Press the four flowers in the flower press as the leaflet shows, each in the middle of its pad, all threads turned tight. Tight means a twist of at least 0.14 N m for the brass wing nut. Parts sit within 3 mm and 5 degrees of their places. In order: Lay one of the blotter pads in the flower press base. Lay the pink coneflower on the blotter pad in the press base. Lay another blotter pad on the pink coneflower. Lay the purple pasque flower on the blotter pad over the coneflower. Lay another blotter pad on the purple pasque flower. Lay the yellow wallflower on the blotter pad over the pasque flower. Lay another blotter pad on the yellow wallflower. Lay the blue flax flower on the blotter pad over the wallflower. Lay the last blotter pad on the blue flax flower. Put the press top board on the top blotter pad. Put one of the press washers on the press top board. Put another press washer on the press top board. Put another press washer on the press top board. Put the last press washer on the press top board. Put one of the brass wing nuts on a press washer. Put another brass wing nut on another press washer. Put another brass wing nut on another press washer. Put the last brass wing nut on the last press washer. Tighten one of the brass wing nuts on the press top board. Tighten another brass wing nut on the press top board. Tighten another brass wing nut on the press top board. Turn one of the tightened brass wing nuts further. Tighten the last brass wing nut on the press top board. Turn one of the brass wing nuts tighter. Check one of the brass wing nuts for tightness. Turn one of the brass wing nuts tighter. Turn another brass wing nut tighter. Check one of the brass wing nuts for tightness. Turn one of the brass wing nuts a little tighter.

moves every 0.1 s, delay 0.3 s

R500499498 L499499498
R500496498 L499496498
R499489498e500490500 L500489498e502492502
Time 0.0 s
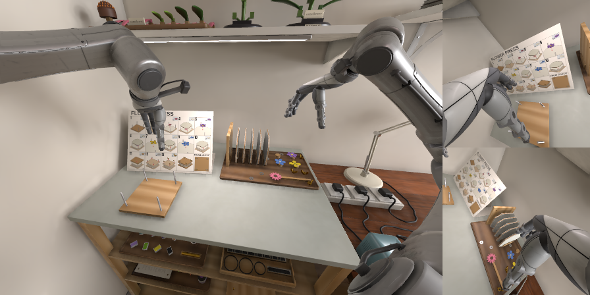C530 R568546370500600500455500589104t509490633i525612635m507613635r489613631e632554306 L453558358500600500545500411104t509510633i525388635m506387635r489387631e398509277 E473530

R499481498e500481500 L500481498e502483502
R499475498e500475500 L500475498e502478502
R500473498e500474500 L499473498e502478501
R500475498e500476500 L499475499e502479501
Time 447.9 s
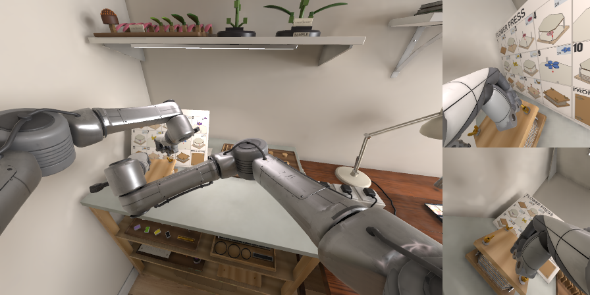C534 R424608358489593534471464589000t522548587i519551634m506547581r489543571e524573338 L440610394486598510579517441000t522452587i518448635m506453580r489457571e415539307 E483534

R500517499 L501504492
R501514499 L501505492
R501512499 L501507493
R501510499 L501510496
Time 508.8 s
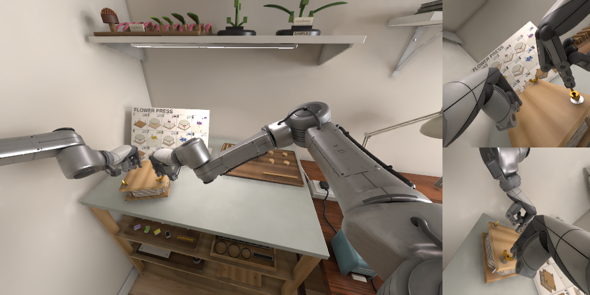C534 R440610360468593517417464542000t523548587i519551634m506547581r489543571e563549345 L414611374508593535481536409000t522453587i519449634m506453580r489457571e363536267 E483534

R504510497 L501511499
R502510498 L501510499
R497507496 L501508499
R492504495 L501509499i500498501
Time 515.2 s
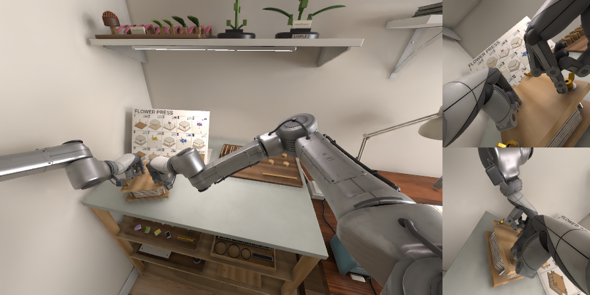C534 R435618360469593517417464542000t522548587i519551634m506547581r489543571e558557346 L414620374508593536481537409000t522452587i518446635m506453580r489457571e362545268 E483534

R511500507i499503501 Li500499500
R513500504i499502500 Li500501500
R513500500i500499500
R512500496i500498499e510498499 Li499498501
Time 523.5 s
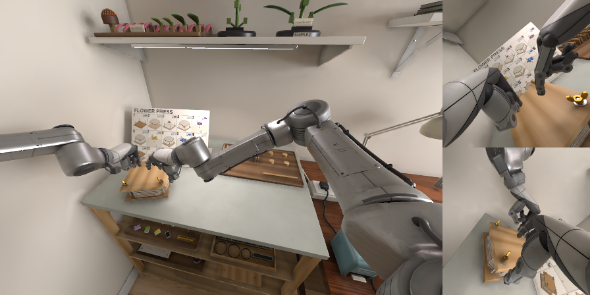C534 R440610361469594515414466537059t510499634i516601635m506547581r489543571e562547345 L414608374507594534480535408000t522453587i519451633m506453580r489457571e364532267 E483534

R499496500500482493500t502510500i500489500 L497498499496500501500
R499496500500483493500t502510500i500489500 L496498498496500502500
R499497499500483493500t502508500i500489500 L496498498496500502500
R500497499500483493500t501507500i500489500 L497500498495500501500
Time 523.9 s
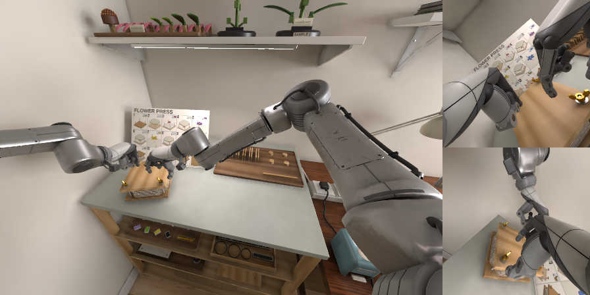C534 R439610361475596507405474515039t512512634i516588636m506547581r489543571e556533343 L412608374505595531481531407000t522453587i519451633m506453580r489457571e365529268 E483534

R500498498501483492500t501507500i500488500 L497499499495500500500e505497506
R500498498501483492500t502509500i500494500 L497500499496500500500e501504504
R499499498500483493500t501510500i500494500e466498491 L498500499497500500500e498508502
R500500498500485493500t501510500i500496500e474507496 L498501499497500500500e498511502
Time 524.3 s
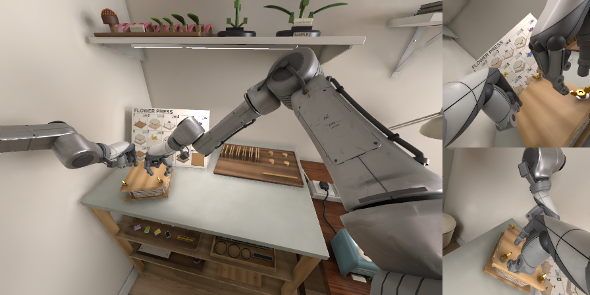C534 R439609361483599502402483490022t514523634i517574636m506547580r489543571e542517338 L410607373503597525480525405000t522453587i519451633m506453580r489457571e368525269 E483534

R501500499500486493500t500507498i501487497m500500499r500501499e480511499 L500501499e499510502
R502500499500489495500t500499500i500498500m501500500r500501500 L501500499498501500500e498509502
R502500499500492496500t500500501m501500500e488511501
R501500498500494497500t500503499i500499499m500500499 L501500498
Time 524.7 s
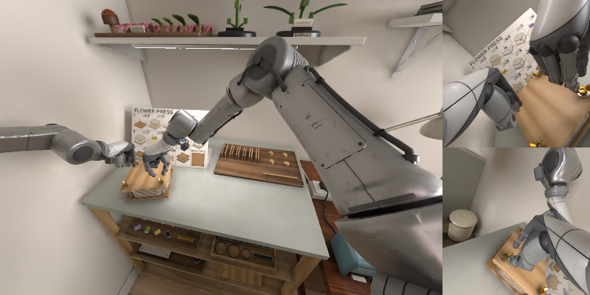C534 R439609360493600500406494467007t516533634i517566636m506547580r489543571e529514334 L409608373503598519480520404000t522453587i519451633m506453580r489457571e368526269 E483534

Rt502518494i503484493m500500497r500500497e495510502
R501500499500499500500t500501500i500502500m499500500r500499500
R502499500
hold
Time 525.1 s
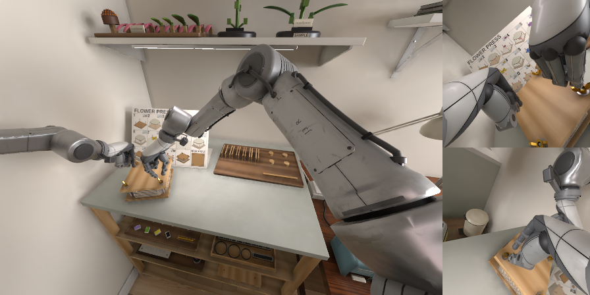C534 R439610360500600500411500455003t516535634i517562635m507547580r489544571e525517334 L408609373503598517479518404000t522453587i519451633m506453580r489457571e367527269 E483534

R501499499500500500500 L502499499
R501499499
hold
hold
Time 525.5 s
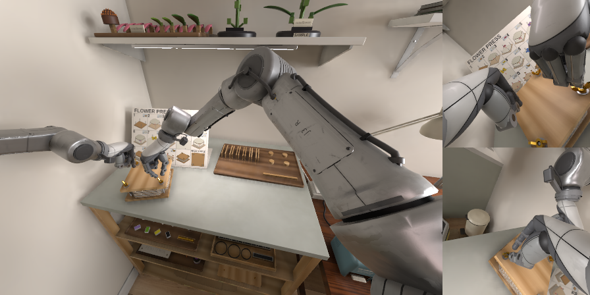C534 R439610360500600500411500454001t516537634i517563635m506547580r489543571e525518334 L408609373503598518479518404000t522453587i519451633m506453580r489457571e367527269 E483534

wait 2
R502503498500499500500 L502505499499500500500
R502508498e500514505 L503511499
R502510499e502516506 L502515499
R502510500e502516506 L502514499
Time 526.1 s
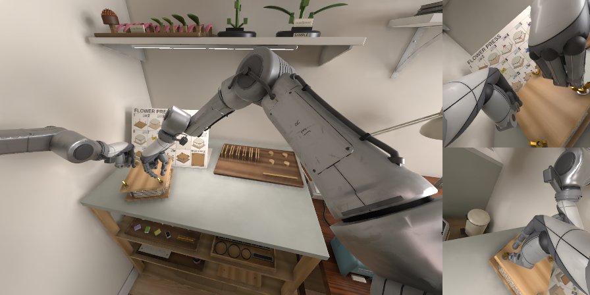C534 R439610360500600500411500454002t516537634i517563635m506547580r489543571e525518334 L408609373503598518479518404000t522453587i519451633m506453580r489457571e367527269 E483534

R502509499e501515505 L502513499
R501508498e500515505 L502512498
R501506498e500513504 L502510498
R501504499500502500500e501510503 L502509499
